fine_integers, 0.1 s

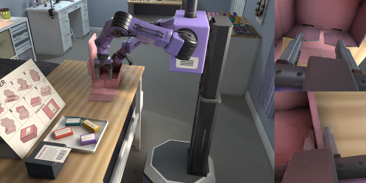R 541 -196 28, 56 -5 -82, 8 -99 12, 19. L 519 38 83, 1 0 -100, -100 -7 -1, 71. Base. Camera 91 1316 750, 15 -85 -50, -98 -18 1
54074,-19631,2797,29086,1796,8928,1866,51898,3817,8266,-22957,21306,-170,7085,0,0,0

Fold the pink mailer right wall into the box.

54329,-19807,3371,28858,2248,9125,966,51868,3849,7175,-22944,21346,-88,7228,-2,0,6
